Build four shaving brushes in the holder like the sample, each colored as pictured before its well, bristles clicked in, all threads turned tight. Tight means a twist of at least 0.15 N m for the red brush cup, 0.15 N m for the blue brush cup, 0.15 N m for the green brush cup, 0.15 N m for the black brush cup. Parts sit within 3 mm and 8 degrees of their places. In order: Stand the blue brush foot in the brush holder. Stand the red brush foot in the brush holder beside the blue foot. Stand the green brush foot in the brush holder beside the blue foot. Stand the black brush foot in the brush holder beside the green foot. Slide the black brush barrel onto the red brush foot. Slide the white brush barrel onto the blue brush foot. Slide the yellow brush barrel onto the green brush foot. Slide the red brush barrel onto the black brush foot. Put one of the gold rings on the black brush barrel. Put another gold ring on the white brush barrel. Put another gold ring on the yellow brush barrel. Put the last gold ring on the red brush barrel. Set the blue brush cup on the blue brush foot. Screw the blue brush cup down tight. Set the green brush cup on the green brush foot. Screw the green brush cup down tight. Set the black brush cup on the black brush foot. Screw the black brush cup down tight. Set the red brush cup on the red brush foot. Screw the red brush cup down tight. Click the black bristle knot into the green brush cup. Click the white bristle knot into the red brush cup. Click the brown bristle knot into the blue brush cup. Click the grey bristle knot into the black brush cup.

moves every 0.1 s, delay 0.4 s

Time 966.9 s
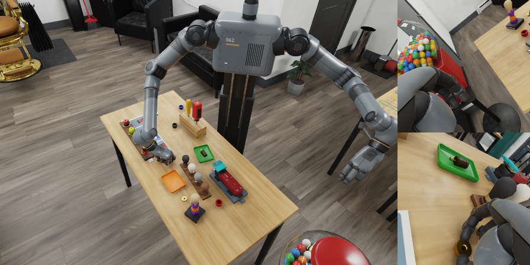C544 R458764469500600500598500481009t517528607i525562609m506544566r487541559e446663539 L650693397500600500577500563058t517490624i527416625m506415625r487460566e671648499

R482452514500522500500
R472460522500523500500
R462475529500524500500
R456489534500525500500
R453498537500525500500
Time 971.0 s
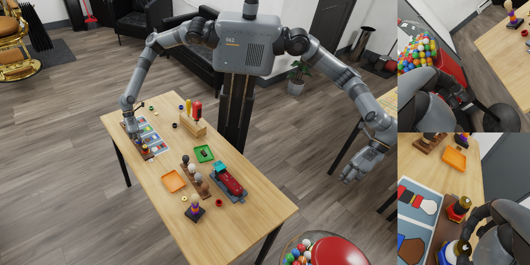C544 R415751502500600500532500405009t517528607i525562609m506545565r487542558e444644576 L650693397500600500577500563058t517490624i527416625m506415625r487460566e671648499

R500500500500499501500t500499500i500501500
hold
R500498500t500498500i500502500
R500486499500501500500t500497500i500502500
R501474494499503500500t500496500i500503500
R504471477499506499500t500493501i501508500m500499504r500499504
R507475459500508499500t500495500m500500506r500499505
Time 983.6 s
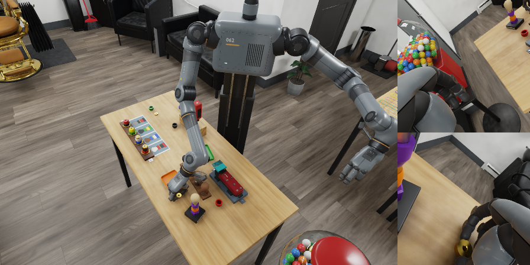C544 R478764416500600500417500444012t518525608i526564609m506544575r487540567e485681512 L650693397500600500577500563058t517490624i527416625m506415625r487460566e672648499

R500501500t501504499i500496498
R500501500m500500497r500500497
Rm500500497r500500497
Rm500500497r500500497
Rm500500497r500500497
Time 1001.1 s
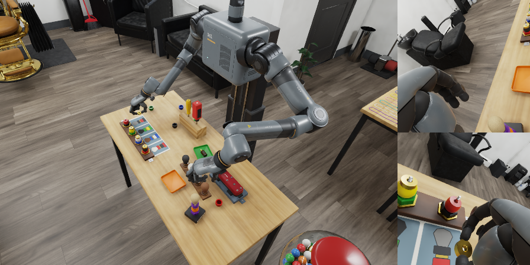C544 R406748553501600500401500488010t518527608i525563609m506544568r487541560e492667619 L507692391500600500600500491058t517490624i527416625m506415625r487460566e608650429

R490502493
R498501499500501501500t501502499i500496498
Rt501501499i500497498m500500501r500500501
Rt500501499r500499502
Rm500500502
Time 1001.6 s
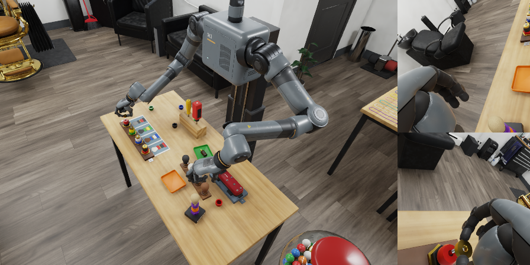C544 R390744541501600500402500517010t517527608i525563609m506544566r487542559e480677599 L507692391500600500600500491058t517490624i527416625m506415625r487460566e609650429

R499502499
R499503499
R500503499
R501503499
R501504499
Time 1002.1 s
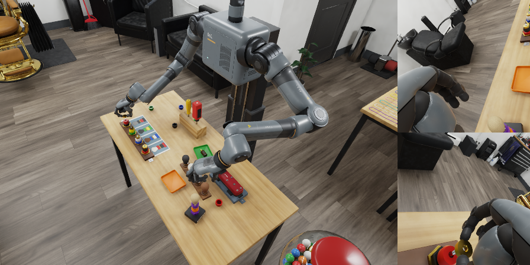C544 R390744542500600500402500517010t517527607i525563609m506544567r487541560e480677598 L507692391500600500600500491058t517490624i527416625m506415625r487460566e608650429

R500505500
R500505500
R500505500
R500504500
R500504501
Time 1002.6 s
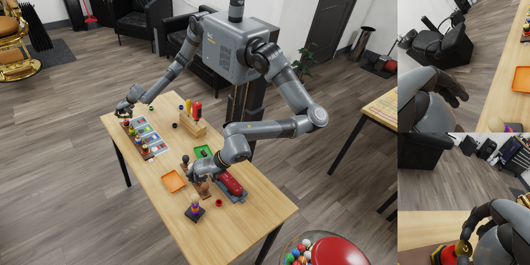C544 R390746541500600500402500517010t517527607i525563609m506544568r487541560e480678597 L507692391500600500600500491058t517490624i527416625m506415625r487460566e608650429

R500504501
R500505500
R500505500
R500504500
R500504500
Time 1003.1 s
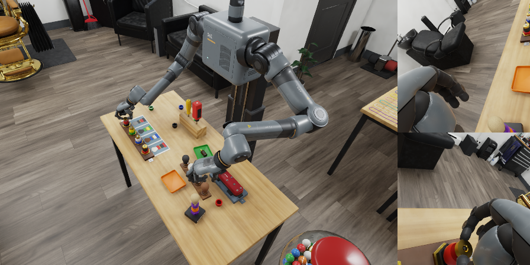C544 R390748541500600500402500517010t517527607i525563609m506544568r487541560e480678596 L507692391500600500600500491058t517490624i527416625m506415625r487460566e608650429

R500504500
R500500500
hold
hold
R500500500
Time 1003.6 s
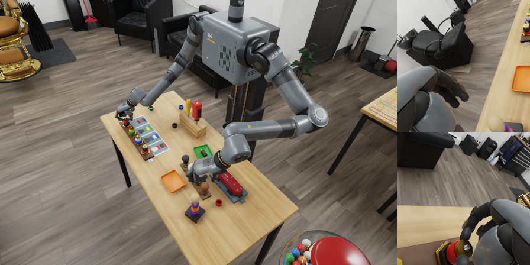C544 R390751541500600500402499517010t517527607i525563609m506544568r487541560e480678595 L507692391500600500600500491058t517490624i527416625m506415625r487460566e608650429

hold
hold
Rt501500500m500500501r500500501
Ri500499500
Rt500499500i500501500m500500499r500500499
R500498500m500500499r500500499
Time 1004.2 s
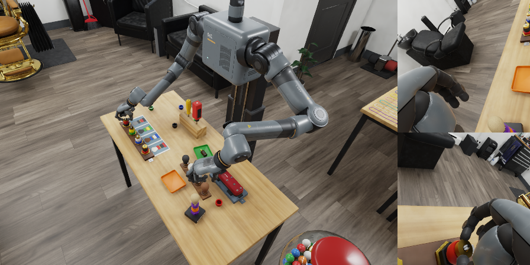C544 R390751541500600500402500517010t517527607i525563609m506544568r487541560e480678595 L507692391500600500600500491058t517490624i527416625m506415625r487460566e608650429

R500491500t499498500i500502500
R499483500t499497500i500503500
R499480500t500494500i501507500m500500502r500500502
R499482500i501507500m500500505r500499504
R499489500m500500505r500499505
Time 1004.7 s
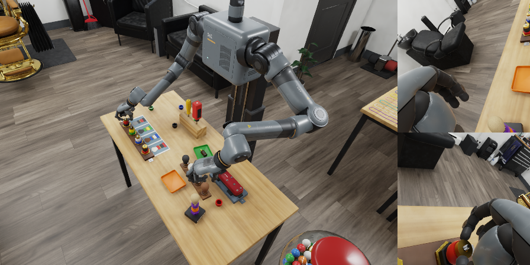C544 R390750541500600500402500517012t517526607i526564609m506544568r487541560e480678595 L507692391500600500600500491058t517490624i527416625m506415625r487460566e608650429

Rm500500504r500499504
Ri500501500m500500503r500500503
hold
hold
Rt500498504i500504506m500500505
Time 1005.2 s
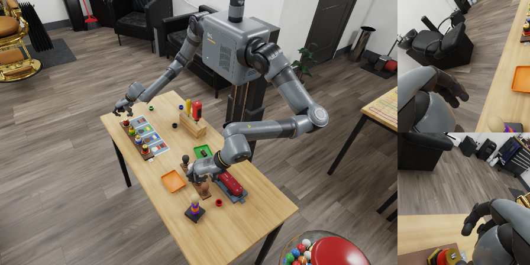C544 R389742541500600500402500517022t517520607i526572609m506544572r487540564e480677597 L507692391500600500600500491058t517490624i527416625m506415625r487460566e608650429

Rt500490512i501514513m500505522
Rt500477515i502525514m500527542
Rt500473510i502527507m500552543
Rt501478502m500556526
Rt501488499m500538507
Ri500502500m500518500
Rt500498500
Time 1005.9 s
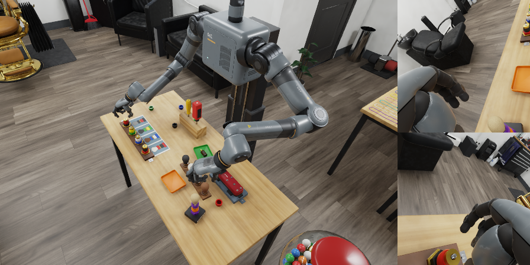C544 R389742541500600500402500517033t517514616i527583619m506545589r487540567e480677597 L507692391500600500600500491058t517490624i527416625m506415625r487460566e608650429

hold
hold
R509493505500503499500t500503501i500497501m500497500
R521487511499507499500t500508502i499492502m500491500
R535489519499510499500t500512502i499489501m500488500
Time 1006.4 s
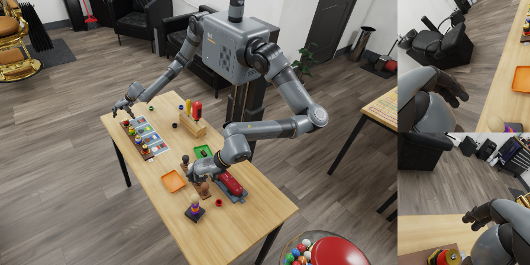C544 R389742541500600500402500517096t517487622i529607623m506607625r487540567e480677597 L507692391500600500600500491058t517490624i527416625m506415625r487460566e608650429

R546495525500512498500i499488500m500489500e536499521
R551498529500513498500t499511500i499490500m500489500e540496522
R552499529500513498500t499509500i499489500m500488500
R552500528500513497500t500509500i499490500m500488500
R552501528499513497500t500508500i500497500m500495500
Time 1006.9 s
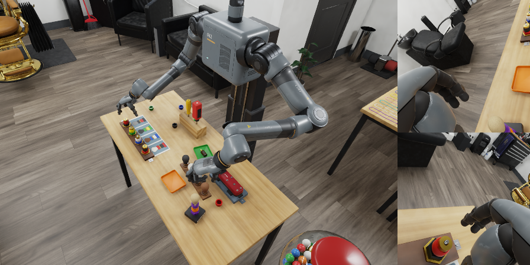C544 R395738544501600499403501524092t517492623i528600625m506601625r487540567e487678601 L507692391500600500600500491058t517490624i527416625m506415625r487460566e608650429

R552500529499513498500t500502500i500497500m500496500e546485515
R552500529500513498500t500502500e545481515
R553500529500513498500t500502500e546478511
R552501529499513498500e546475508
R551503528499513498500t500500499i500499500m500499500e545473506
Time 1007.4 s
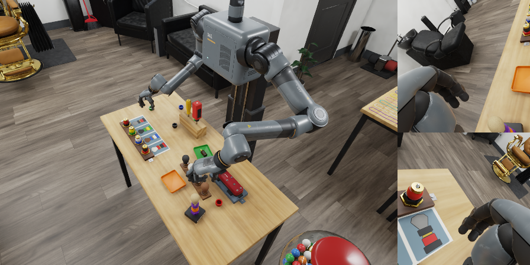C544 R425738561504600497413505549057t517509624i527583625m506583625r487540567e512674611 L507692391500600500600500491058t517490624i527416625m506415625r487460566e608650429

R551505528499513498500t500504499i500496499m500497499r500500498e542471504
R548512526499513498500t500500499i500499500m500500499r500499500e537473500
R543520524499512499500t500501500i500501500m500501500r500500501e529478496
R529524517499510499500r500500501e516491494
R515524509500507499500
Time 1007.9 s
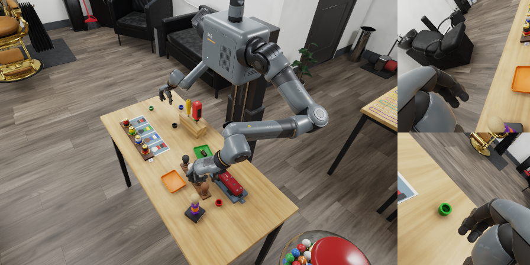C544 R454738577506600494427508568053t517512624i527581625m506581625r487540567e537662617 L507692391500600500600500491058t517490624i527416625m506415625r487460566e608650429

R505516503500504499500
R501506501
hold
hold
R500504501t500503500i500497500m500497500
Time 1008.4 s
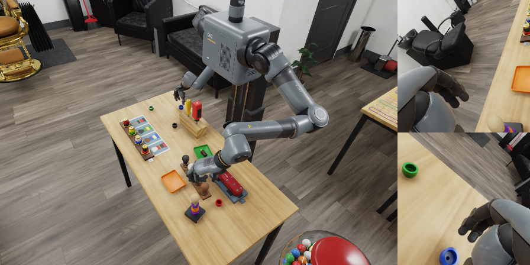C544 R472747587506599491442511580051t517513623i527581625m506581625r487540567e549654615 L507692391500600500600500491058t517490624i527416625m506415625r487460566e608650429

R499509501t500504500i500498500m500498500
R498515501t500507500i500497500m500497500r500500497
R498518501500500501500t500501500i500499500m500499500r500500501
R499516501i500499500m500499500r500500501
R500512500
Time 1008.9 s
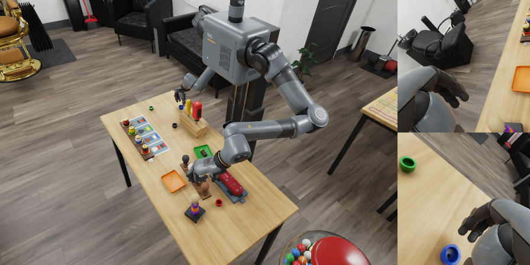C544 R473750587506599491443511582050t517513623i527580625m506580625r487540567e549654615 L507692391500600500600500491058t517490624i527416625m506415625r487460566e608650429

R500506500
hold
hold
hold
R500500500500499499500t500505500i500495500m500495500
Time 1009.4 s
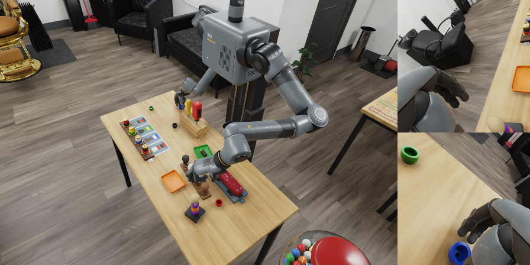C544 R472758588506599491443510582045t517517623i526578625m506578625r487540567e547658613 L507692391500600500600500491058t517490624i527416625m506415625r487460566e608650429

R500501499500498499500
Ri499495500m500495500
R500500500500500500500t500504500i499494500m500495500
R500499500500501500500i499494500m500495500
Rt500504500i499494500m500495500
Rt500504500i499494500m500495500
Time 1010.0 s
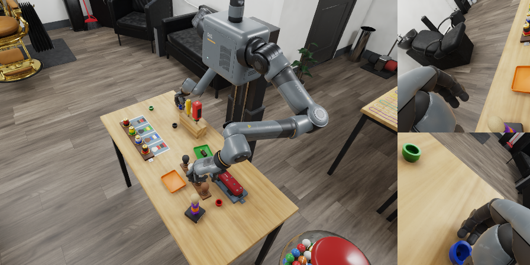C544 R472759588507599491443511581041t517518623i526575625m506575625r487540567e547659613 L507692391500600500600500491058t517490624i527416625m506415625r487460566e608650429

Rt500499500i500499500m500497500
R500500501500501500500t500506499i500497499m500498499r500500499
Rt501512497i500495498m500496498r500500497
Rt501518496i499492498m500494497
Rt501516496m500493497r500500497
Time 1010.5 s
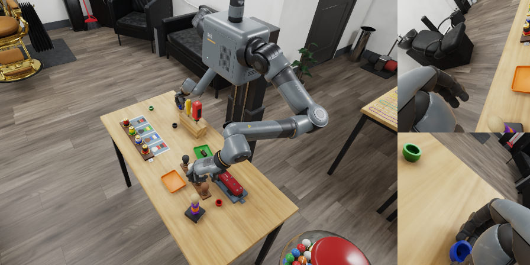C544 R472759587507599491443511581028t517523624i525567625m506568625r487540567e547659613 L507692391500600500600500491058t517490624i527416625m506415625r487460566e608650429

Ri499491498m500492498r500500497
R500499499500499500500r500500497e498498504
R499489499500495500500m500492497r500500497e499492510
R498478498500489500500e501484516
R496470493500479500500t502515497r500500497e497477523
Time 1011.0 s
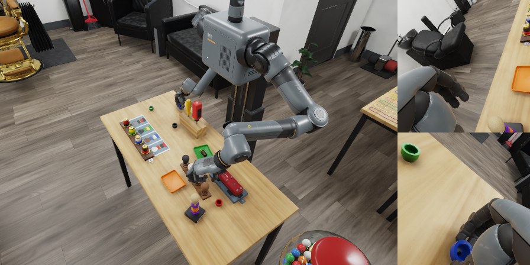C544 R472759588507599491443511582026t517525623i525566625m506567624r487540564e547659613 L507692391500600500600500491058t517490624i527416625m506415625r487460566e608650429

R491467487500471500500e489474529
R486470479499468500500e480479529
R483477474499468500500r500501499e473487526
R480483470499468500500e466494522
R479488468499468500500e460497519
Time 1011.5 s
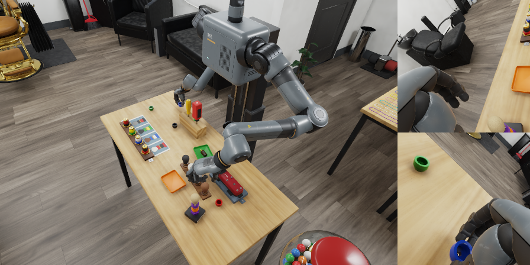C544 R471750586508599493430511571025t517524623i525566625m506567624r487540560e546653619 L507692391500600500600500491058t517490624i527416625m506415625r487460566e608650429

R478491467499468500500m500493498r500501499e454500516
R478495467499468500500e450501513
R477497467499468500500
R477498467499468500500
R477498467499468500500
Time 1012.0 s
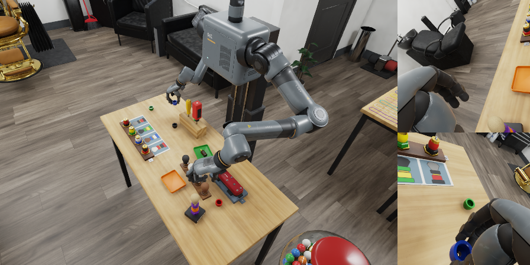C544 R462738572511599498402511518025t517524623i525566625m506566624r487541558e530646632 L507692391500600500600500491058t517490624i527416625m506415625r487460566e608650429

R478498466499468500500
R478499467499468500500
R477499467499468500500
R477498467499468499500
R477498467499468499500
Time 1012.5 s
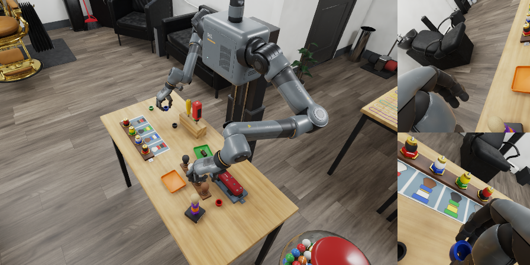C544 R450737554510599505410511458025t517524623i525566625m506567625r487542557e501647636 L507692391500600500600500491058t517490624i527416625m506415625r487460566e609650429

R477498466499468500500
R477498466499468500500
R477498466499468500500
R477498467500469500500
R476498466500468500500
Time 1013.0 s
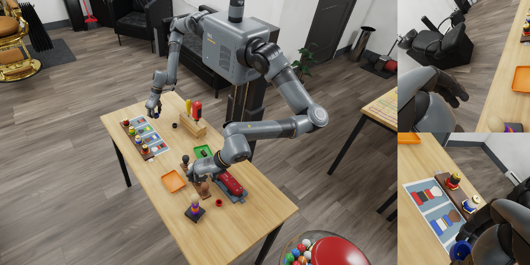C544 R438736536506599509450511414025t517524623i525566625m506567625r487542557e469642628 L507692391500600500600500491058t517490624i527416625m506415625r487460566e609650429

R476499466500468500500
R478500466499468500500
R481502467499469500500
R486505475499475499500
R491507484499481500500
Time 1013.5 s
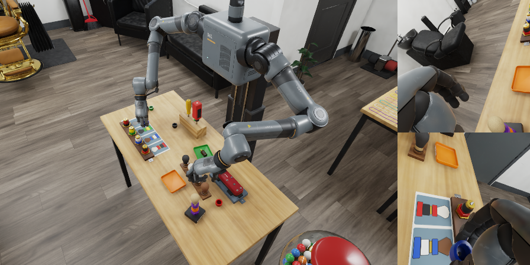C544 R425736518499599511508511401025t517524623i525566625m506567625r487542557e444634606 L507692391500600500600500491058t517490624i527416625m506415625r487460566e609650429

R496506493500490500500
R499502498500497500500
hold
hold
hold
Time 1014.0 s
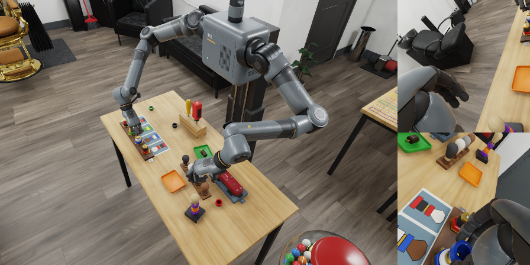C544 R416738503495599509554510417025t517524623i525566625m506567625r487542557e436640585 L507692391500600500600500491058t517490624i527416625m506415625r487460566e609650429

R500501500
R500502500499500500500
R501503501498500500500
R501503501498500499500
R500504500
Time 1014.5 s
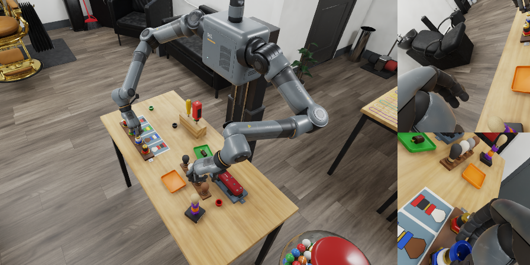C544 R416738503495599509557510418025t517524623i525566625m506567625r487542557e436641583 L507692391500600500600500491058t517490624i527416625m506415625r487460566e608650429

R500505500
R500505500
R500504500
R500504500
R500504501
